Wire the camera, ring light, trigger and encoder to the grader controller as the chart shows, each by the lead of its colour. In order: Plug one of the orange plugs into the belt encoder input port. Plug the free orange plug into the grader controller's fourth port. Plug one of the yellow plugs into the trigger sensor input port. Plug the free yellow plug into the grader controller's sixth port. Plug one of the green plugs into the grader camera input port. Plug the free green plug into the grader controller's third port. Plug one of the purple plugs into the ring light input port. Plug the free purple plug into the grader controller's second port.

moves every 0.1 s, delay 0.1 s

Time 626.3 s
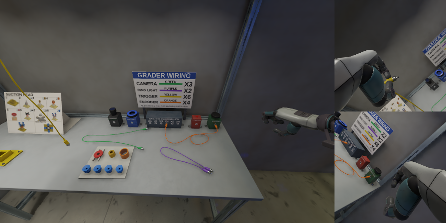C535 R635594359503591542457463583017t524532633i525584635m508554592e675544207 L379475344481593532484530406000t524456633i527429635m509445579e341529268

hold
hold
hold
hold
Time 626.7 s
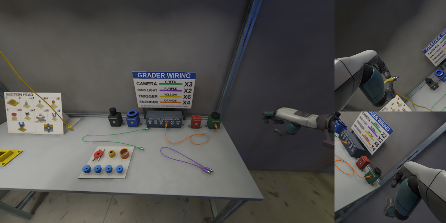C535 R635594359503591542457463583017t524532633i525584635m508554592e675544207 L379475344481593532484530406000t524456633i527429635m509445579e341529268

hold
hold
hold
hold
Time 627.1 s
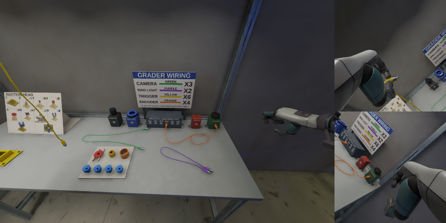C535 R635594359503591542457463583017t524532633i525584635m508554592e675544207 L379475344481593532484530406000t524456633i527429635m509445579e341529268

hold
hold
hold
hold
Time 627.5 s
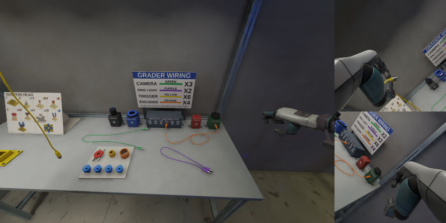C535 R635594359503591542457463583017t524532633i525584635m508554592e675544207 L379475344481593532484530406000t524456633i527429635m509445579e341529268

hold
hold
hold
hold
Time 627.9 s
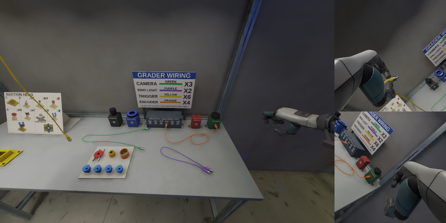C535 R635594359503591542457463583017t524532633i525584635m508554592e675544207 L379475344481593532484530406000t524456633i527429635m509445579e341529268

hold
hold
hold
hold
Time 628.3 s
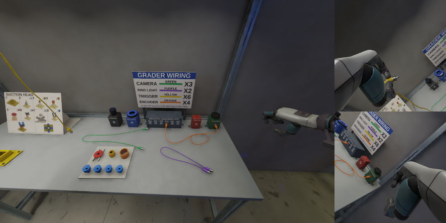C535 R635594359503591542457463583017t524532633i525584635m508554592e675544207 L379475344481593532484530406000t524456633i527429635m509445579e341529268

hold
hold
hold
hold
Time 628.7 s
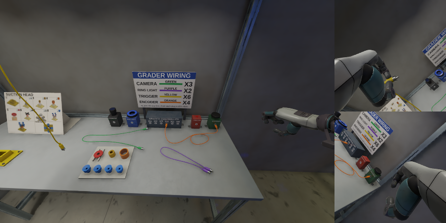C535 R635594359503591542457463583017t524532633i525584635m508554592e675544207 L379475344481593532484530406000t524456633i527429635m509445579e341529268

hold
hold
hold
hold
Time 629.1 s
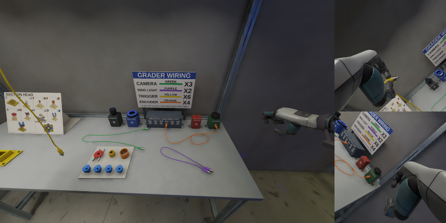C535 R635594359503591542457463583017t524532633i525584635m508554592e675544207 L379475344481593532484530406000t524456633i527429635m509445579e341529268

hold
hold
hold
hold
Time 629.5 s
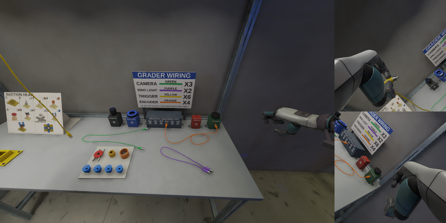C535 R635594359503591542457463583017t524532633i525584635m508554592e675544207 L379475344481593532484530406000t524456633i527429635m509445579e341529268

hold
hold
hold
hold
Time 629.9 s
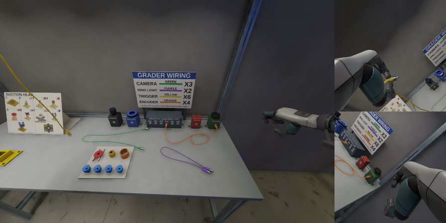C535 R635594359503591542457463583017t524532633i525584635m508554592e675544207 L379475344481593532484530406000t524456633i527429635m509445579e341529268

hold
hold
hold
hold
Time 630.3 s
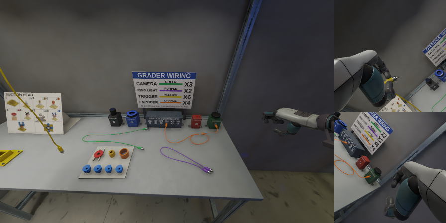C535 R635594359503591542457463583017t524532633i525584635m508554592e675544207 L379475344481593532484530406000t524456633i527429635m509445579e341529268

hold
hold
hold
hold
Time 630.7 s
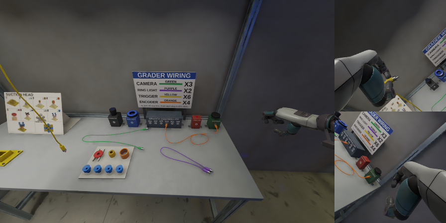C535 R635594359503591542457463583017t524532633i525584635m508554592e675544207 L379475344481593532484530406000t524456633i527429635m509445579e341529268

hold
hold
hold
hold
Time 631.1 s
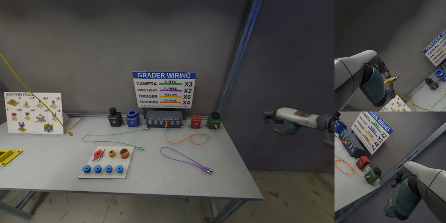C535 R635594359503591542457463583017t524532633i525584635m508554592e675544207 L379475344481593532484530406000t524456633i527429635m509445579e341529268

hold
hold
hold
hold
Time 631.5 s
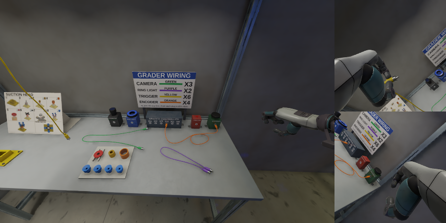C535 R635594359503591542457463583017t524532633i525584635m508554592e675544207 L379475344481593532484530406000t524456633i527429635m509445579e341529268

hold
hold
hold
hold
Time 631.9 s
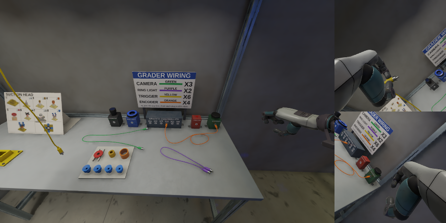C535 R635594359503591542457463583017t524532633i525584635m508554592e675544207 L379475344481593532484530406000t524456633i527429635m509445579e341529268

hold
hold
hold
hold
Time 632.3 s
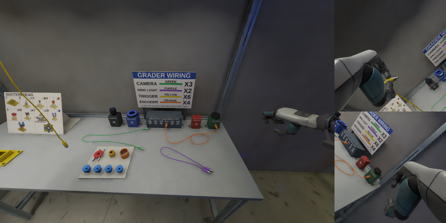C535 R635594359503591542457463583017t524532633i525584635m508554592e675544207 L379475344481593532484530406000t524456633i527429635m509445579e341529268

hold
hold
hold
hold
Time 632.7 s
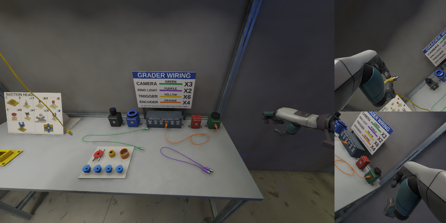C535 R635594359503591542457463583017t524532633i525584635m508554592e675544207 L379475344481593532484530406000t524456633i527429635m509445579e341529268

hold
hold
hold
hold
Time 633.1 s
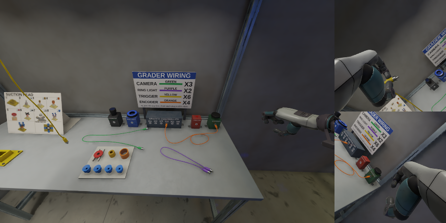C535 R635594359503591542457463583017t524532633i525584635m508554592e675544207 L379475344481593532484530406000t524456633i527429635m509445579e341529268

hold
hold
hold
hold
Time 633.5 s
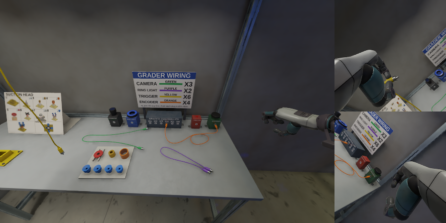C535 R635594359503591542457463583017t524532633i525584635m508554592e675544207 L379475344481593532484530406000t524456633i527429635m509445579e341529268

hold
hold
hold
hold
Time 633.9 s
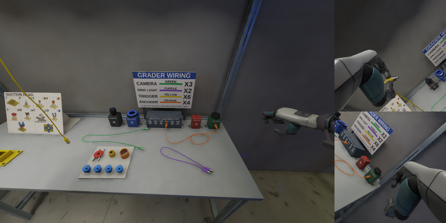C535 R635594359503591542457463583017t524532633i525584635m508554592e675544207 L379475344481593532484530406000t524456633i527429635m509445579e341529268

hold
hold
hold
hold
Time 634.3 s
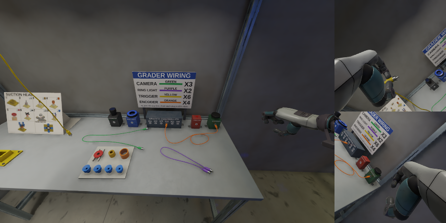C535 R635594359503591542457463583017t524532633i525584635m508554592e675544207 L379475344481593532484530406000t524456633i527429635m509445579e341529268

hold
hold
hold
hold
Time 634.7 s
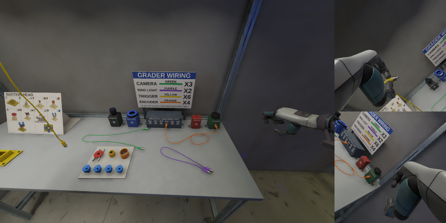C535 R635594359503591542457463583017t524532633i525584635m508554592e675544207 L379475344481593532484530406000t524456633i527429635m509445579e341529268

hold
hold
hold
hold
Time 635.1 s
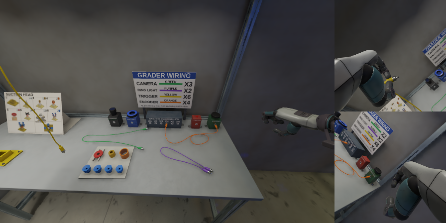C535 R635594359503591542457463583017t524532633i525584635m508554592e675544207 L379475344481593532484530406000t524456633i527429635m509445579e341529268

hold
hold
hold
hold
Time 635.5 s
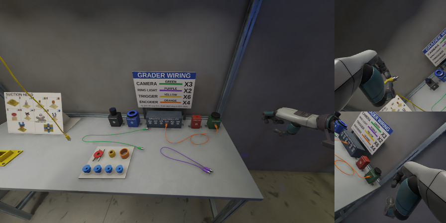C535 R635594359503591542457463583017t524532633i525584635m508554592e675544207 L379475344481593532484530406000t524456633i527429635m509445579e341529268

hold
hold
hold
hold
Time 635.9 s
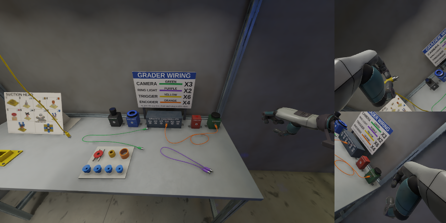C535 R635594359503591542457463583017t524532633i525584635m508554592e675544207 L379475344481593532484530406000t524456633i527429635m509445579e341529268

hold
hold
hold
hold
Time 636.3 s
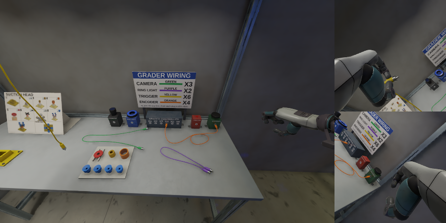C535 R635594359503591542457463583017t524532633i525584635m508554592e675544207 L379475344481593532484530406000t524456633i527429635m509445579e341529268

Lt503491497
hold
hold
hold
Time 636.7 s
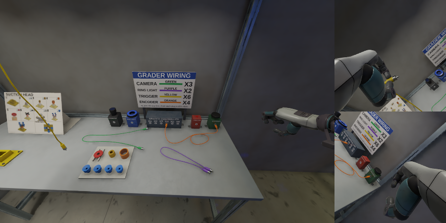C535 R635594359503591542457463583017t524532633i525584635m508554592e675544207 L379475344481593532484530406000t526456633i527429635m509445579e341529268

hold
hold
hold
hold
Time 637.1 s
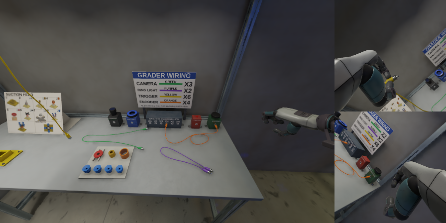C535 R635594359503591542457463583017t524532633i525584635m508554592e675544207 L379475344481593532484530406000t526457633i527429635m509445579e341529268

hold
hold
hold
hold
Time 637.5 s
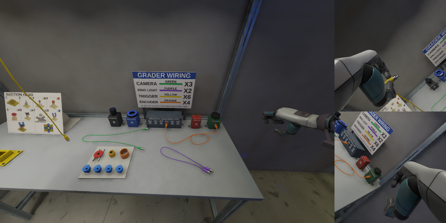C535 R635594359503591542457463583017t524532633i525584635m508554592e675544207 L379475344481593532484530406000t526457633i527429635m509445579e341529268

Lt500490496i502511493
hold
hold
hold
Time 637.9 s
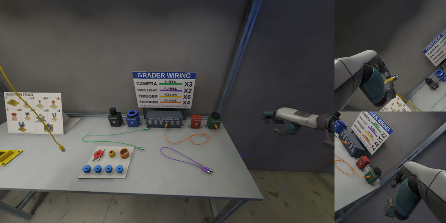C535 R635594359503591542457463583017t524532633i525584635m508554592e675544207 L379475344481593532484530406000t525457633i527429635m509445579e341529268

hold
hold
hold
hold
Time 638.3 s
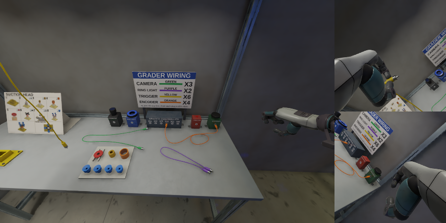C535 R635594359503591542457463583017t524532633i525584635m508554592e675544207 L379475344481593532484530406000t525457633i527429635m509445579e341529268

hold
hold
hold
hold
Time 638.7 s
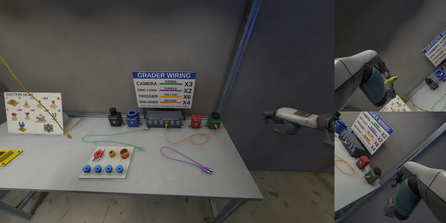C535 R635594359503591542457463583017t524532633i525584635m508554592e675544207 L379475344481593532484530406000t525457633i527429635m509445579e341529268

hold
hold
hold
hold
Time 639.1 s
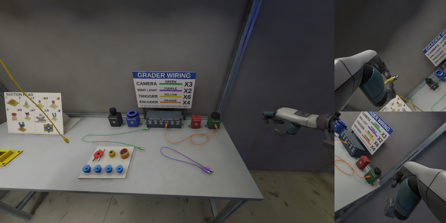C535 R635594359503591542457463583017t524532633i525584635m508554592e675544207 L379475344481593532484530406000t525457633i527429635m509445579e341529268

L504500500500499500500e499499498
L508500501e500496499
L511500506500498500500e500493499
L512501512500498500500
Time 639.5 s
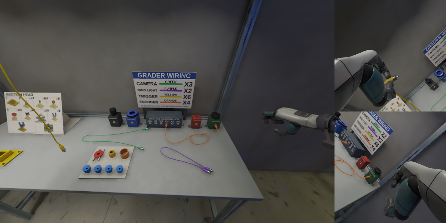C535 R635594359503591542457463583017t524532633i525584635m508554592e676544207 L380475344481593532485530406000t525457633i527429635m509445579e341528267

L514502521500497499500
L516501529500496499500
L519503533500496499500
L524502530500495499500
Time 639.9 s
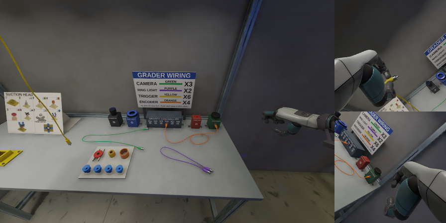C535 R635593359503591542457463583017t524532633i525584635m508554592e676544207 L386475352481593531490529405000t525457633i527429635m509445579e344526273

L532502522500494500500e513487519
L540502513501494500500e512482514
L547502507501493499500e511476510
Re500501500 L552503505501492498500e513470509
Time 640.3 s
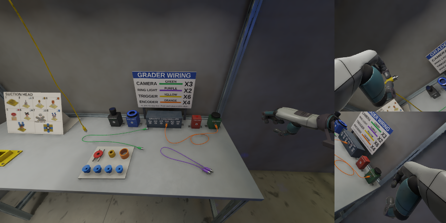C535 R635594359503591542457464583017t524532633i525584635m508554592e676544206 L399477362479594529498529404000t525457633i527429635m509445579e350521282

L557502506501492498500e516462506
L561504507501492498500e519457506
L563505507501491498500e524452506
L564505507502491498500e531456513
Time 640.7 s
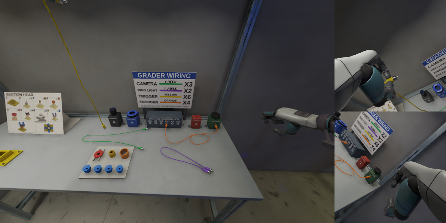C535 R635594359503591542457464583017t524532633i525584635m508554592e676545207 L422479365479594527510529405000t525457633i527429635m509445579e357505286

L564508507502491497500e535461517
L564514509502492497500e538463517
L561519511502492497500e539468518
L558526512502492495500e541479523
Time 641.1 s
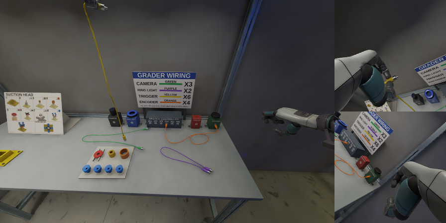C535 R635594359503591542457463583017t524532633i525584635m508554592e675545207 L450482369478594526524531408000t525457633i527429635m509445579e372487293

L555531513503493492500e535484519
L551536515503493488500e530494520
L546539515503494484500e522508523
L542545516502495482500e517520526
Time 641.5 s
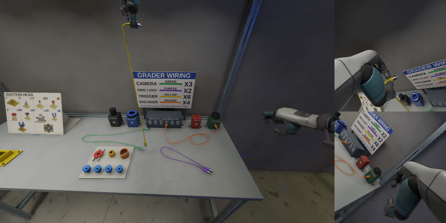C535 R635594359503591542457463583017t524532633i525584635m508554592e675545207 L474495375486595527538530413000t525457633i527429635m509445579e387480301

L541544516502495480500e514524525
L541545516502495479500e512528525
L542545515501494480500e514529525
L543546514500494481500e518529525
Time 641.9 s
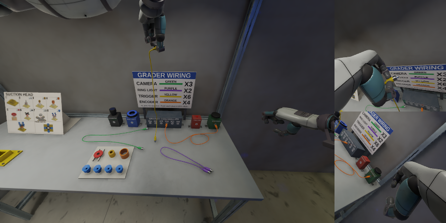C535 R635594359503591542457464583017t524532633i525584635m508554592e676545206 L493514382510595529553520417000t525457633i527429635m509445579e394490312

L544547512499493484500t500489495e525528526
L544545510499491487500e532523524
L545548508497490490500e540524526
L546546507495489492500e546523525
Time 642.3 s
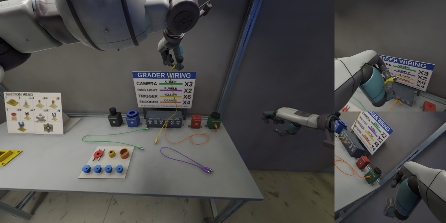C535 R635594359503591542457464583017t524532633i525584635m508554592e676545206 L513533387529591530565505424000t525456633i527429635m509445579e405500323

L546547505493487494500e551522523
L546547503492486494500e553522520
L545547502491485494500e553524517
L544548502490485494500
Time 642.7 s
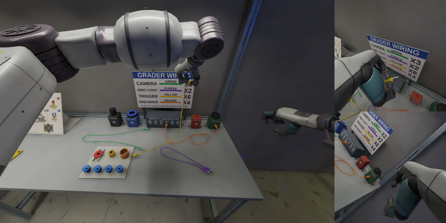C535 R635594359503591542457464583017t524532633i525584635m508554592e675545207 L532554390533590527578491438000t525456633i527429635m509445579e426510333

L541550502489485494500
L537553502488485494500e545536509
L530557502488485494500e538537506
L523559502487485494500e531541504
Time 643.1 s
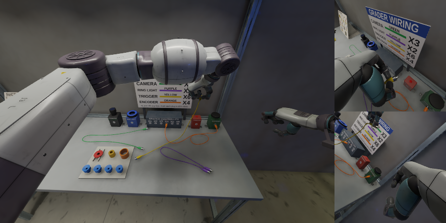C535 R635594359503591542457464583017t524532633i525584635m508554592e675545207 L550576391536591520588474460000t525456633i527429635m509445579e447525339

L514562502485484493500e524545503
L507564503483483493500e516547500
L502565504483485494500e512546499
L500564505485487495500e510542497
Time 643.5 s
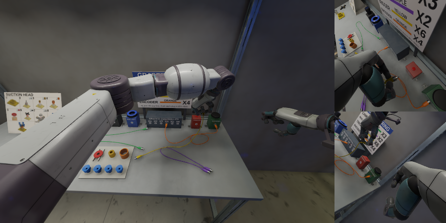C535 R635594359503591542457464583017t524532633i525584635m508554592e675545207 L557602391541591508591460489000t525456633i527429635m509445579e458543340

L499559506489492496500e508537496
L500549507495496498500e507528495
L499541507498498499500e507521496
L500533508
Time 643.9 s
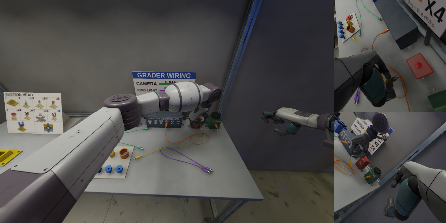C535 R635594359503591542457463583017t524532633i525584635m508554592e675545206 L557627393545589499589455508000t525456633i527429635m509445579e463559338

L500523508
L500516506
L500508504
hold
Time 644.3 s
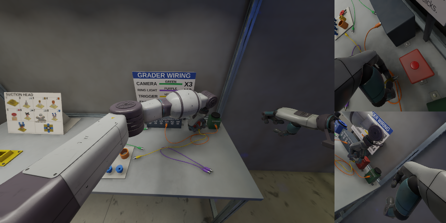C535 R635594359503591542457464583017t524532633i525584635m508554592e675545207 L557639396545589498589455509000t525456633i527429635m509445579e466565337

hold
hold
L500500501
L499500503501500500500
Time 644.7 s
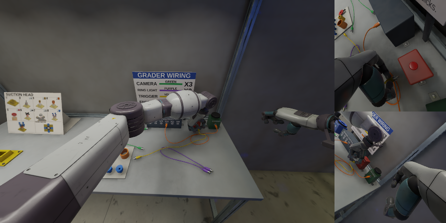C535 R635594359503591542457463583017t524532633i525584635m508554592e675545207 L557639397545589499589455509000t525456633i527429635m509445579e466565337

L499501504
L499501505501500500500
L500501505
L499500505501500500500
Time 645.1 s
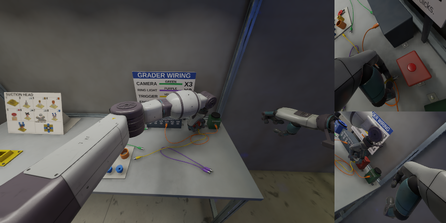C535 R635594359503591542457464583017t524532633i525584635m508554592e675545207 L557639399545589500589455509000t525456633i527429635m509445579e466565337

L499500504
L499501504502500500500
L500501505
L500501505
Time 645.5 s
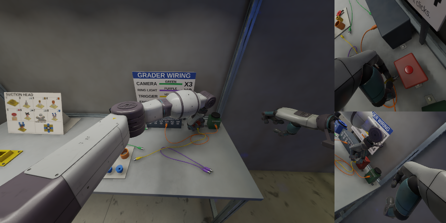C535 R635594359503591542457463583017t524532633i525584635m508554592e675545207 L557640401545589501589455508000t525456633i527429635m509445579e467565337

L500500505
L500500505501500500500
L500500505
L500500505
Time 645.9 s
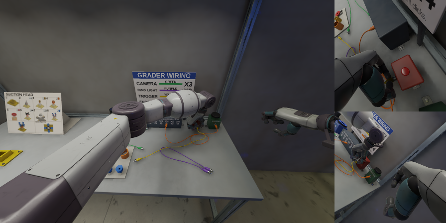C535 R635594359503591542457463583017t524532633i525584635m508554592e675545207 L557640403545589502589455507000t525456633i527429635m509445579e468565337

L499500505
L500500505
L500500506
L500500507
